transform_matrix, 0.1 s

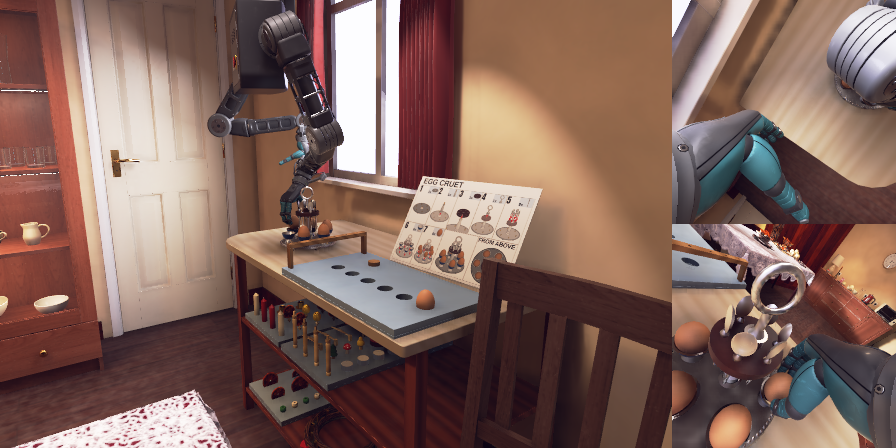R 99 4 84, 0 0 -100, -81 -59 0, 36, tips 14 21 124, 24 72 126, 6 72 125, -10 41 59. L 143 241 243, -70 11 -71, -71 5 70, 96, tips 15 12 123, 21 -106 124, 4 -106 125, -13 -107 122. Base. Camera -224 -1690 436, 27 94 -21, 96 -28 -1
right matrix: 0.590 -0.807 -0.001 0.099 -0.807 -0.590 -0.004 0.004 0.003 0.003 -1.000 0.084; gripper: 0.036; thumb: 0.014 0.021 0.124; index: 0.024 0.072 0.126; middle: 0.006 0.072 0.125; ring: -0.010 0.041 0.059
left matrix: -0.111 -0.710 -0.695 0.143 -0.993 0.052 0.106 0.241 -0.039 0.702 -0.711 0.243; gripper: 0.096; thumb: 0.015 0.012 0.123; index: 0.021 -0.106 0.124; middle: 0.004 -0.106 0.125; ring: -0.013 -0.107 0.122
base: 0.000 0.000 0.000

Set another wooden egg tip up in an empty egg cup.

right matrix: 0.592 -0.806 -0.002 0.095 -0.806 -0.592 -0.005 0.004 0.003 0.004 -1.000 0.078; gripper: 0.021; thumb: 0.015 0.028 0.124; index: 0.023 0.069 0.125; middle: 0.006 0.070 0.124
